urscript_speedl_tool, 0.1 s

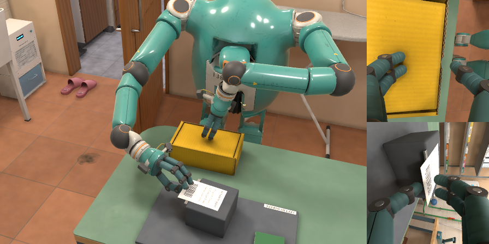R 13 755 727, 77 28 -57, 23 -96 -17, 18, tips 0 -17 145, 12 17 146, -12 18 146. L 101 746 991, -22 96 19, 30 -12 95, 67, tips 0 43 146, 12 -42 147, -12 -41 147. Base. Camera 844, 1 59 81, 100 -1 0

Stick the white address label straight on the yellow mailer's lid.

speedl(in_tool([0.000, 0.000, 0.000, 0.00, 0.00, 0.00]), a=5) # right
rq_move(226) # right
set_thumb([0.000, 0.059, 0.006]) # right
set_index([0.000, -0.044, 0.009]) # right
set_middle([0.000, -0.040, 0.010]) # right
speedl(in_tool([0.000, 0.000, 0.000, 0.00, 0.00, 0.00]), a=5) # left
rq_move(110) # left
set_thumb([0.000, 0.000, 0.000]) # left
set_index([0.000, 0.000, 0.000]) # left
set_middle([0.000, 0.000, 0.000]) # left
set_base([0.000, 0.000, 0.00])
